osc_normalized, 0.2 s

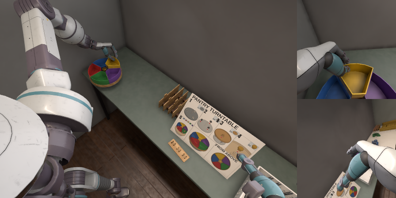R 610 -46 586, 41 74 -54, 88 -48 1, 119, tips 21 -14 152, 30 130 154, 6 130 154. L 119 927 133, 41 -31 -86, -65 -75 -4, 0, tips 22 -48 152, 34 -66 154, 10 -65 154. Base. Camera 303 -108 1024, 4 57 -82, 100 -9 -1

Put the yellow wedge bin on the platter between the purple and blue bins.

[0.000, 0.000, 0.000, 0.000, 0.000, 0.000, -1.00, 0.000, 0.000, 0.000, 0.000, 0.000, 0.000, 0.000, 0.000, 0.000, -0.001, 0.001, -0.080, 0.000, 0.000, 0.000, 0.99, -0.006, 0.037, 0.025, 0.004, -0.012, 0.011, 0.001, -0.022, 0.013, 0.000, 0.000, 0.000]
